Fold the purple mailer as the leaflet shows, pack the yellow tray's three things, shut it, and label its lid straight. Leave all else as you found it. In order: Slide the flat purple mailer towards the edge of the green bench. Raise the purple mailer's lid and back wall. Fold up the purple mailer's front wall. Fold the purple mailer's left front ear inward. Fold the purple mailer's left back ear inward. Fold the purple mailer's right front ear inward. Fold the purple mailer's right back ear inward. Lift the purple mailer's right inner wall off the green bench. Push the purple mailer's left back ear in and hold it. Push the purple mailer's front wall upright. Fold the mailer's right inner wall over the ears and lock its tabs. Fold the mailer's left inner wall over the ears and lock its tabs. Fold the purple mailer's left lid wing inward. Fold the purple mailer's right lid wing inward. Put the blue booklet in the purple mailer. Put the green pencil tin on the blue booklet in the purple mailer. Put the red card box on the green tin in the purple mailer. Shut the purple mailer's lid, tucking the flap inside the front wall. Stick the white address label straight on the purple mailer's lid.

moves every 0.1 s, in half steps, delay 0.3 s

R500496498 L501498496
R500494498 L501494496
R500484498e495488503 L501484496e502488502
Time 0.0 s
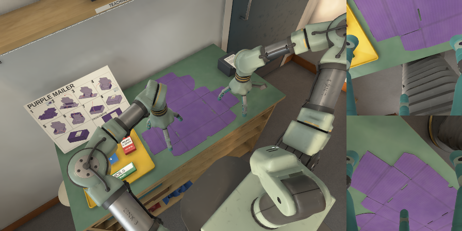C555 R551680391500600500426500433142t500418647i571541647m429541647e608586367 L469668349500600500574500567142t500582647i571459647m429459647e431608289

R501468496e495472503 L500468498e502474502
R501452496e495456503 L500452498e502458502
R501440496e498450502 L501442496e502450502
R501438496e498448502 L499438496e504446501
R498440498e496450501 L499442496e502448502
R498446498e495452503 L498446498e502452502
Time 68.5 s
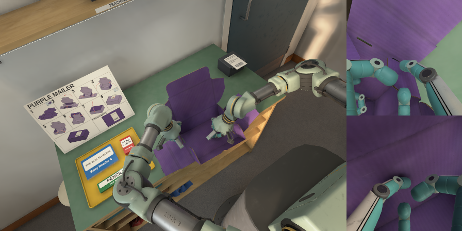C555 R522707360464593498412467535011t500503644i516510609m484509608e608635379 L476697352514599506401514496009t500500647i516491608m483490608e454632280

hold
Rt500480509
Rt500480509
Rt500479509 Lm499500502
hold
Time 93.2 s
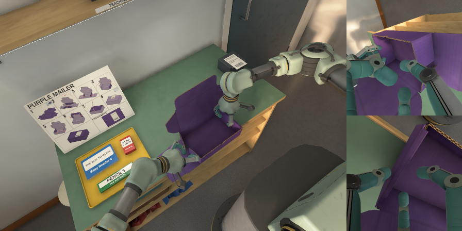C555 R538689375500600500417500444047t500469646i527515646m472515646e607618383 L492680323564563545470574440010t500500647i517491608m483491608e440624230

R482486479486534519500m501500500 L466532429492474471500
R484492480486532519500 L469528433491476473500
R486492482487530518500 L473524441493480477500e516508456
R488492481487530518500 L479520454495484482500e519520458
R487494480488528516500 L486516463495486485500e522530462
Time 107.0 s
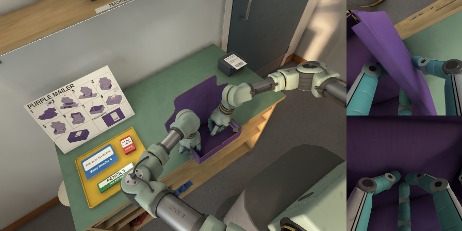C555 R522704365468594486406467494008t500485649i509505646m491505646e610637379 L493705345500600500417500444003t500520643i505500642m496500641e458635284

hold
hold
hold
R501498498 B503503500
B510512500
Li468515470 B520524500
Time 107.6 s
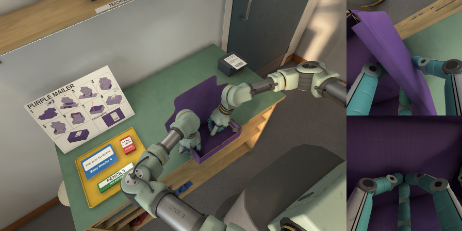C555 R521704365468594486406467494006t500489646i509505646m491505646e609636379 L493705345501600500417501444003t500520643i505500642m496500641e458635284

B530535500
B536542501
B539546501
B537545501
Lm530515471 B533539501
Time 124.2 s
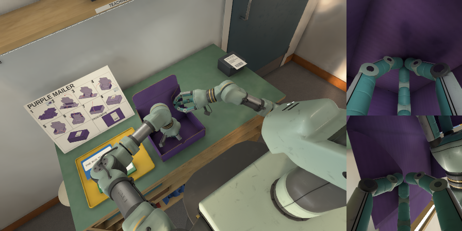C555 R481670385407535508470434432006t500489647i510505647m490505647e598675358 L475706364515598514402516490005t500509646i510495646m491494647e427643298

R566492459468498472500
R592486482454528468500e576442518
R597482507450546471500e579442510
R588480530452556474500e567446507
R577480546455562478500
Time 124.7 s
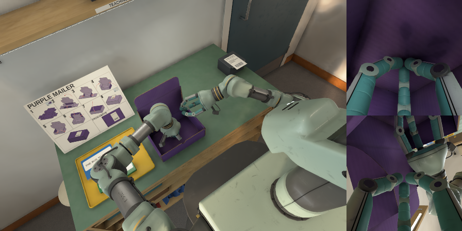C555 R489671376411543489477434429006t500489647i510505647m490505647e607665365 L475706364515598514402516490005t500509646i510495646m491494647e427643298

R571480557456566479500 Lt500513505
R569480560457566482500
R563480554463560484500
R552482545468550487500
R534488529479534492500
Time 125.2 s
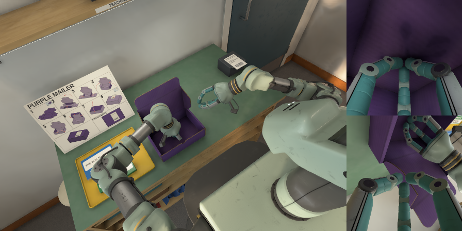C555 R509667381419559502443423472006t500489647i510505647m490505647e623652367 L475706364515598514402516490005t500510646i510495646m491494647e427643298

R516494515489518495500
hold
R498498499
hold
Lt500512506
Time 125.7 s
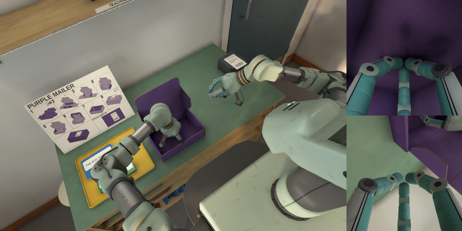C555 R521664392430569516433428516006t500489647i510505647m490505647e629643369 L475706364515598514402516490005t500510646i510495646m491494647e427643298

hold
hold
R498498496
hold
hold
Lt500512505
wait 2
L502484497t500517504i504498500m496498500
L502448497t500525504i509495500m491495500
L499398497t500524502
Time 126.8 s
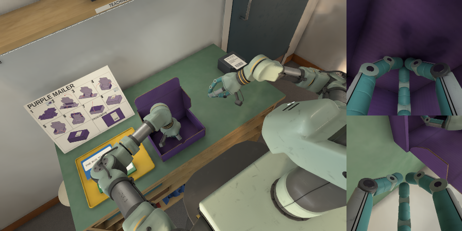C555 R521664392430569516433428516006t500489647i510505647m490505647e628643369 L475706364515598514402516490005t500510646i510495646m491494647e427643298

L500364488501502498500t500503498
L505374451502512501500t500491497
L504410412500524504500t500489498
L468454390498536506500
L420482390497544508500t500497499e435492409
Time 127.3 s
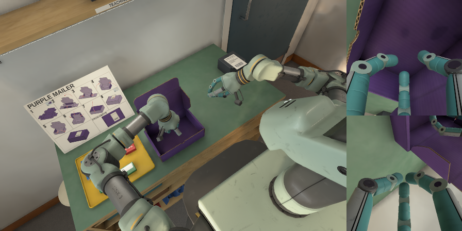C555 R521665392430569516432428516006t500489647i510505647m490505647e628643369 L475692364515598514402517490032t500533649i517490646m483490646e424634300

L382496399496548507500e431502388
L366500405495550508500e437502382
L363498411496550510500
L362500415496550510500
L358502429497548508500
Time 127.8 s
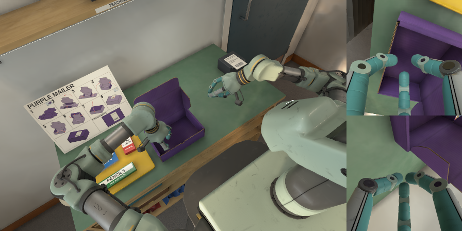C555 R521664392430569516433428516006t500489647i510505647m490505647e628643369 L462681342514599509403512520026t500521646i518490646m482489647e411626285

L351506448497546508500
L343512474497544508500
L341516496499542509500
L340518510499540509500
L341520515499540509500
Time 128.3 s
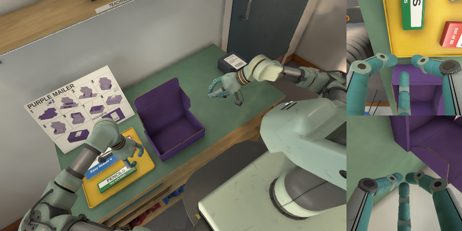C555 R521664392430569516433428516006t500489647i510505647m490505647e629643369 L430682326510600502416507554026t500521646i518490646m482489647e401625260

L343522516499540509500
L351528515499538509500
L391544511500528507500
L436556507500516504500
L476548504
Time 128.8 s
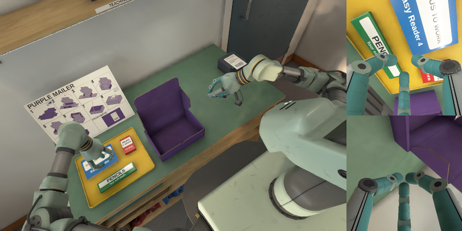C555 R521664392430569516432428516006t500489647i510505647m490505647e629643369 L394687328505600499436504577026t500521646i518490646m482489647e401627258

hold
hold
L503498499501500503500
hold
hold
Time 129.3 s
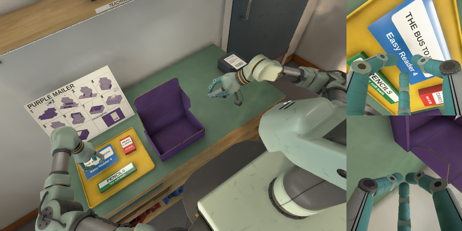C555 R521664392430570516432428516006t500489647i510505647m490505647e629643369 L382696329503600498444503583026t500521646i518490646m482489647e404633264

L502502501t500505500i504498500m496498500
L503506502t500513500i511493500m488493500
L505514503502502501500t500520500i518489500m482490500
L505520503t500524500i522487500m478487500
L503530502t500526500i524486500m476486500
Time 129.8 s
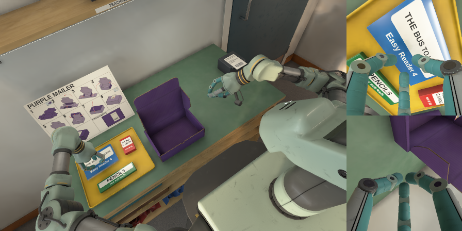C555 R521664392430570516432428516006t500489647i510505647m490505647e629643369 L382696330502600498444503583031t500524646i520489646m480488647e404633264

L503536499t500526500i524486500m476486500
L501536498t500526500i524486500m476486500
L501528498t500525499i524486498m476486498
L502518497t500526493i524486492m476486492
Lt500524489i521488490m481489490
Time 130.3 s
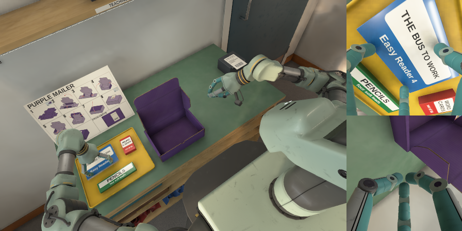C555 R521664392430569516432428516006t500489647i510505647m490505647e629643369 L382702330501600498444502583108t500563647i553469647m447469647e405636265

Lt500517488i511494493m489494493
Lt500506496i504498497m496498497
Lt500499501
Lt500496503
hold
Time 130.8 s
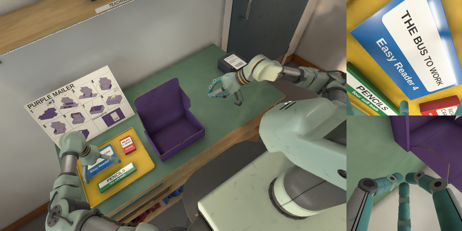C555 R521665392430570516432428516006t500489647i510505647m490505647e629643369 L382706330501600498444502583142t500598636i582452639m418453639e406638265

hold
L500496496
hold
hold
hold
Lt500497502i496503503m504502503
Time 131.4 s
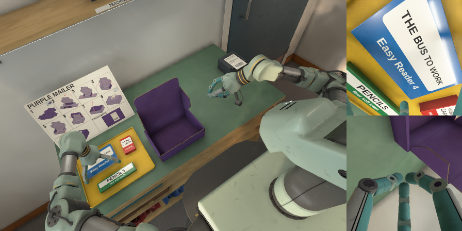C555 R521664392430569516432428516006t500489647i510505647m490505647e629643369 L382706330501600498444502583142t500595638i582452639m418453639e406638265

Lt500489507i489506508m510506507
Li489506507m510506507
Lt500490506i489506505m510506505
Lt500492503i490506502m510506502
Lt500503498i499501501m501500501
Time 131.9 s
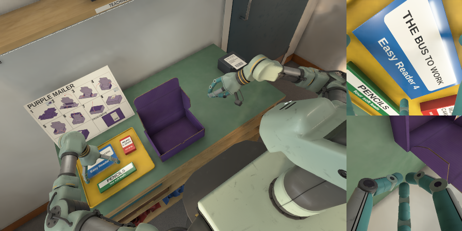C555 R521664392430569516432428516006t500489647i510505647m490505647e629643369 L382705330501600498444502583142t500589642i576456643m424456643e406638265

Lt500500499i496503503m503502502
Lt500494501i491507504m508506504
Lt500485506i480512504m519512504
Lt500485506i483510502
Lt500483506i489510501m511510502
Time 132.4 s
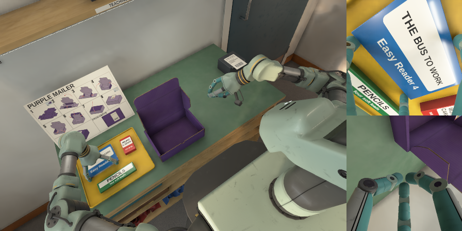C555 R521664392430569516432428516006t500489647i510505647m490505647e629643369 L382705330501600498444502583142t500585644i568460648m432460647e406638265

Lt500484505i496510500m505510501
L501498498t500485505i499511501m503510501
Li499512501m503511501
L501498498m502512501
L501492498
L501480498i499511501m500512501
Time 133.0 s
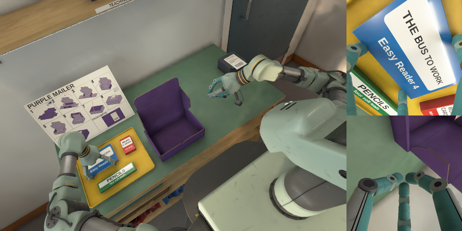C555 R521664392430569516432428516006t500489647i510505647m490505647e629643369 L382705330501600499444501583131t500584646i556463649m442463649e406638264

L501456498
L507430497
L535410489t500483505i501511500m499512500
L569408480
L607428469500502500500
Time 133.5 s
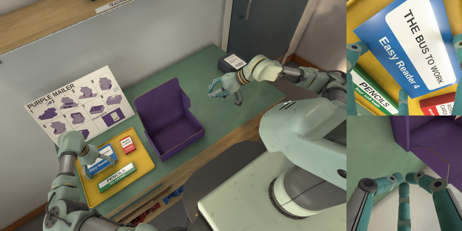C555 R521665392430570516432428516006t500489647i510505647m490505647e629643369 L382703330501600498444502583131t500585645i557465649m442464649e405637264

L632454460
L645472457500502500500
L648478457500502500500
L650478458501502498500
L649480462501502498500
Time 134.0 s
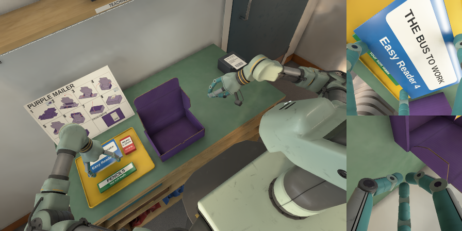C555 R521664392430569516432428516006t500489647i510505647m490505647e629643369 L395687327500600499445501583131t500586645i557465649m441465649e401629256

L650480477
L651484497500502500500
L648488528
L642494552
L635496571
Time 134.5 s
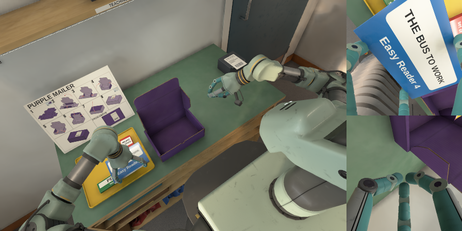C555 R521664392430570516432428516006t500489647i510505647m490505647e629643369 L431682318500600500446500584131t500586645i557465649m441465649e400626255

L632496576e568508643
L631496578e579506637
L628496574503502499500e586506626
L611496563
L587496550
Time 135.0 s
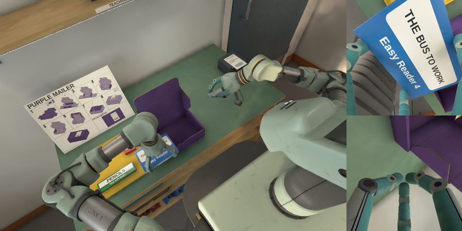C555 R521665392430570516432428516006t500489647i510505647m490505647e628643369 L462681329499600499447500585131t500586645i557466649m441465649e409625283

L550496529
hold
L503496499
hold
hold
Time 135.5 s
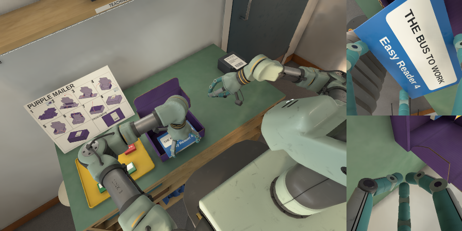C555 R521665392430569516433428516006t500489647i510505647m490505647e629643369 L484681342499600500447500585131t500586645i557466649m441465649e426625305

hold
Lt499481506m500510501
L499498497
hold
hold
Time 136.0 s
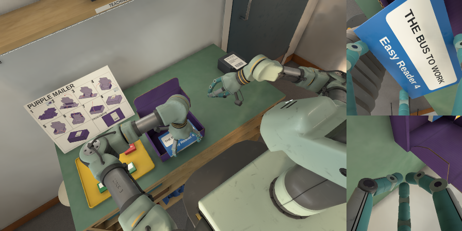C555 R521664392430569516432428516006t500489647i510505647m490505647e629643369 L485681343500600500447500585131t500586645i557466649m441465649e426625305

L498498496
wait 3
L491496514
L481496530
L470496552
L465500563
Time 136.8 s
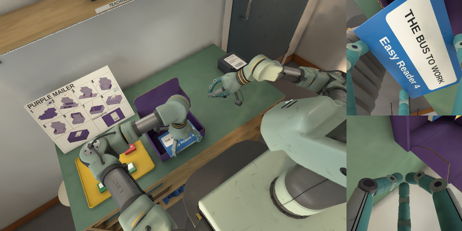C555 R521664392430569516433428516006t500489647i510505647m490505647e629643369 L485681343500600500447500585131t500586645i557465649m441465649e426625305

L466518561
L472540548e519548503
L483564527
L492576509
L497584501
